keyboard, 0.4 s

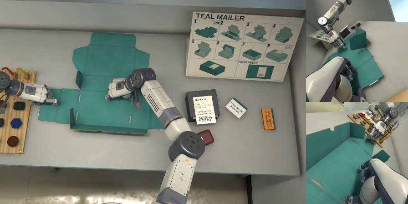R -138 1366 510, 0 100 1, -100 0 -1, 46, tips 15 5 123, 15 89 124, 6 43 74, -10 40 66, -22 39 60. L -442 1373 489, 20 98 -2, -98 20 7, 30, tips 16 -15 108, 16 -76 107, 6 -44 74, -10 -40 66, -21 -39 60. Base. Camera 2201, 0 94 34, 100 0 0

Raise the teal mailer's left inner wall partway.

R> x15 index 0 1 -1 L> d12 r25 s1 x15 thumb -1 -2 -1
